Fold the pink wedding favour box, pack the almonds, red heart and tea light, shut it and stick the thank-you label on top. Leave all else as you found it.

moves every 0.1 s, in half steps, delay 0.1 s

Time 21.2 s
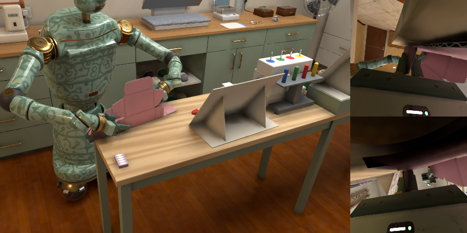C531 R460683528572543555439500579003e351649512 L468679565436539434571497429025e505658675

R495502504483498490500 L547460503493452483540
R495504504481498487500 L546470502488456484540
R495502504479498485500 L540478498489462485540
R496502505479498485500 L540486476493478490540
R496504505482498486500 L537492459498494497516
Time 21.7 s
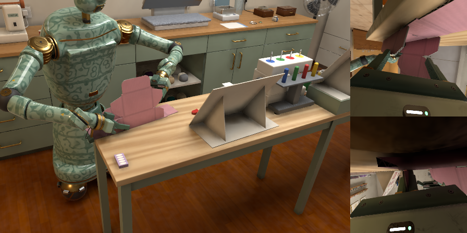C531 R460683528577543548441519578003e347649512 L479672564467540414589483458105e508650683

R497504502487498489500 L525498467
L511500487
L502500499499500498500
hold
hold
L500514493507516507500
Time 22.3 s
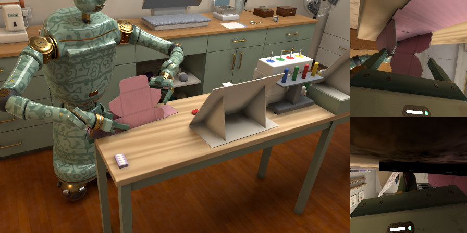C531 R459684528579542545442526577003e345650512 L482671560466540415589483457110e508650679

L493526487512534516500
L486536483513544518500
R500502503500496500500 L476542483512544513500
R500502503506496505500 L466546487516542501500
R501502502514498512500 L464548491517538490500
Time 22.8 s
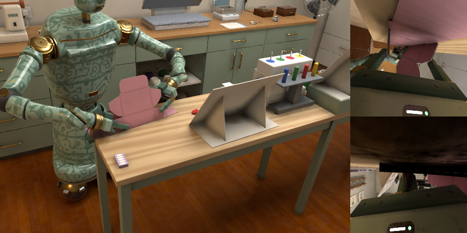C531 R459684528578542546442525577003e346650512 L478679557437542434572499430110e505655664

R500502500518498514500 L476532495512524489500
R502502499519498516500 L490514497505510494489
R502502499519498516500 L498504501500502497500
R502502499516500516500 L498502501
R502502499510502510500
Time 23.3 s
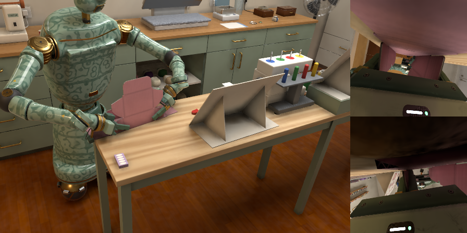C531 R460684528572543554439504579003e350649512 L475685556431550447561501421104e504654657

hold
hold
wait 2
R500502500501500502540
R500504500501500502540
R500504500500500503540
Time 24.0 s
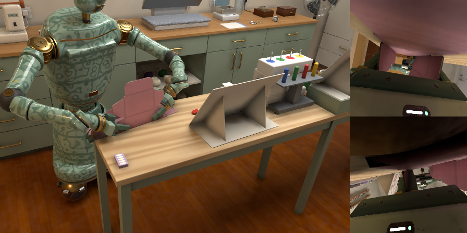C531 R460684528572543555439501579016e350649512 L475685556431550447561501421104e504654657

R500502500500500503540
R500502500500500500540
R500502500500500500540
R500502500500500500535
hold
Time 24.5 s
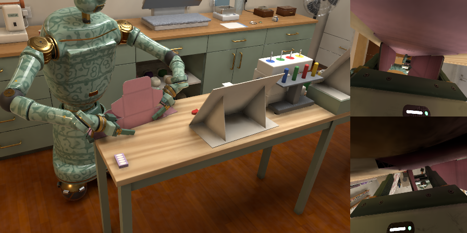C531 R460684528571543555439500579098e351649512 L474685556431550447561501421104e504654657

hold
hold
R482498488497492502500
R451492466494478505500
R426488462491466509500e493464490
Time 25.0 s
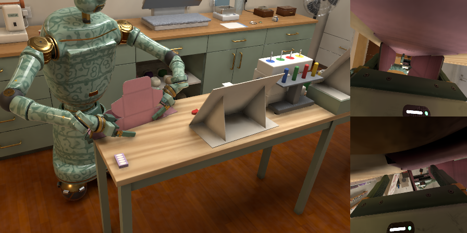C531 R456684525566546559433500575110e350648511 L474685556431550447561501421104e504654657

R414492480490460510500
R421496510490466510500
R436500538
R460500546495502504500
R485502533495524504500
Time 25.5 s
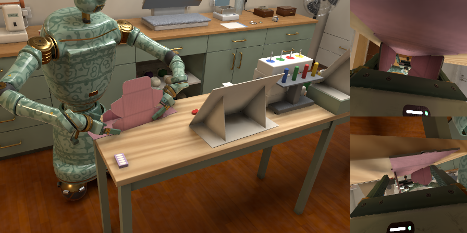C531 R438683528551554567420500560110e342642511 L474685556431550448561500420104e504654657

R503502518496536505500
R510502507496540505500
R512502499497530502500
R511500495498514501500
R507500493500504500460
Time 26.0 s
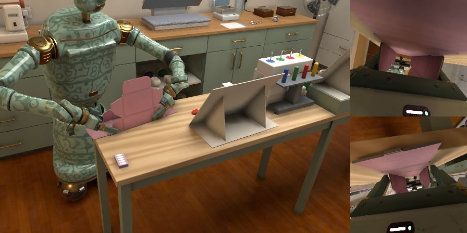C531 R440684530565557550438500579110e334640512 L474685556431550448561500420104e504654657

R505498496500500500460
R500498500500500500460
R500498500500500500490
R500500500500500500497
hold
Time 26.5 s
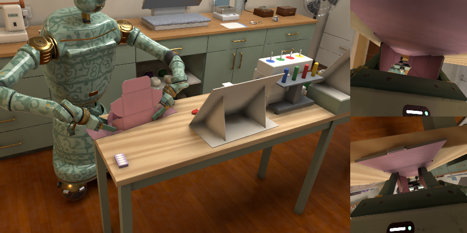C531 R441684529565557550439500579064e335641512 L474685556431550448561501420103e504654657

R505498506502500496500
R515498514505500494500
R526498523507500490490
R533496528511500487490
R535494531511498485492
